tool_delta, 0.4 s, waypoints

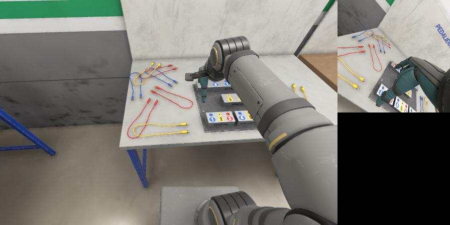R 113 354 401, 0 100 0, 0 0 100, 60, tips 13 -11 103, 13 88 104, 6 36 63. Base. Head 0 50. Camera 650, 0 77 64, 100 0 0

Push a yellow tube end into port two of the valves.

R501501500500500500501t500500500i500501500m500500500 B594537528
